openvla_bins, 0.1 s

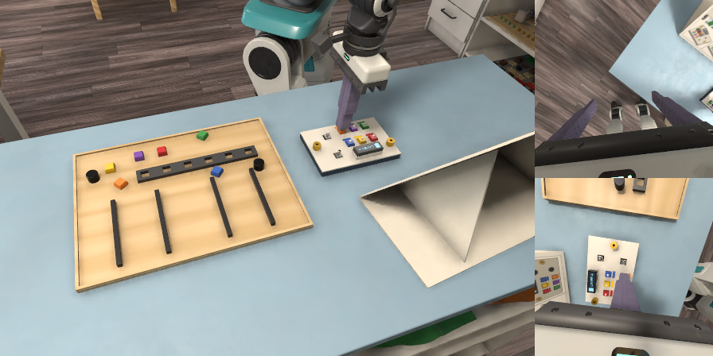R 153 -113 772, -3 65 76, -32 -73 61, 0. L 510 -468 840, -3 65 76, -41 68 -60, 128. Base. Camera 552, 3 -65 -76

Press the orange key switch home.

128 128 128 128 128 128 38 128 128 128 128 128 128 255 128 128 128
